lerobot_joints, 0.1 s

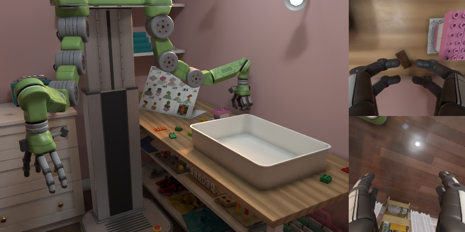R joints 25 42 5 63 125 141 79, 587 -436 158, 0 0 -100, 94 35 0, 126, tips 18 -74 147, 18 74 147, -18 74 147, -18 -74 147. L joints 83 10 35 59 132 131 46, 143 672 83, 0 0 -100, -100 6 0, 25, tips 18 22 130, 18 -20 130, -18 -19 130, -18 18 130. Torso joints 729. Base. Camera 1541 -514 627, -84 45 -30, 48 88 -1
{"right_j1.pos": 25.3, "right_j2.pos": 42.0, "right_j3.pos": 4.5, "right_j4.pos": 63.3, "right_j5.pos": 125.2, "right_j6.pos": 141.4, "right_j7.pos": 79.3, "right_grip.pos": 100, "right_thumb_x.pos": 18.4, "right_thumb_y.pos": -73.9, "right_thumb_z.pos": 146.7, "right_index_x.pos": 18.4, "right_index_y.pos": 73.7, "right_index_z.pos": 146.7, "right_middle_x.pos": -18.4, "right_middle_y.pos": 73.7, "right_middle_z.pos": 146.7, "right_ring_x.pos": -18.4, "right_ring_y.pos": -73.7, "right_ring_z.pos": 146.7, "left_j1.pos": 82.7, "left_j2.pos": 10.1, "left_j3.pos": 35.1, "left_j4.pos": 58.7, "left_j5.pos": 132.4, "left_j6.pos": 131.0, "left_j7.pos": 46.4, "left_grip.pos": 20, "left_thumb_x.pos": 18.4, "left_thumb_y.pos": 21.8, "left_thumb_z.pos": 130.0, "left_index_x.pos": 18.4, "left_index_y.pos": -19.6, "left_index_z.pos": 129.8, "left_middle_x.pos": -18.4, "left_middle_y.pos": -19.5, "left_middle_z.pos": 129.9, "left_ring_x.pos": -18.4, "left_ring_y.pos": 18.2, "left_ring_z.pos": 129.7, "t1.pos": 729.3, "forward.pos": 0.0, "left.pos": 0.0, "turn_left.pos": 0.0}

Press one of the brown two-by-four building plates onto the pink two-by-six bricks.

{"right_j1.pos": 25.3, "right_j2.pos": 42.0, "right_j3.pos": 4.5, "right_j4.pos": 63.3, "right_j5.pos": 125.2, "right_j6.pos": 141.4, "right_j7.pos": 79.3, "right_grip.pos": 100, "right_thumb_x.pos": 18.4, "right_thumb_y.pos": -73.9, "right_thumb_z.pos": 146.7, "right_index_x.pos": 18.4, "right_index_y.pos": 73.7, "right_index_z.pos": 146.7, "right_middle_x.pos": -18.4, "right_middle_y.pos": 73.7, "right_middle_z.pos": 146.7, "right_ring_x.pos": -18.4, "right_ring_y.pos": -73.7, "right_ring_z.pos": 146.7, "left_j1.pos": 82.1, "left_j2.pos": 12.1, "left_j3.pos": 31.4, "left_j4.pos": 59.2, "left_j5.pos": 133.9, "left_j6.pos": 128.6, "left_j7.pos": 58.1, "left_grip.pos": 19, "left_thumb_x.pos": 18.4, "left_thumb_y.pos": 20.4, "left_thumb_z.pos": 130.8, "left_index_x.pos": 18.4, "left_index_y.pos": -20.9, "left_index_z.pos": 130.9, "left_middle_x.pos": -18.4, "left_middle_y.pos": -20.8, "left_middle_z.pos": 130.9, "left_ring_x.pos": -18.4, "left_ring_y.pos": 20.5, "left_ring_z.pos": 130.7, "t1.pos": 729.3, "forward.pos": 0.0, "left.pos": 0.0, "turn_left.pos": 0.0}
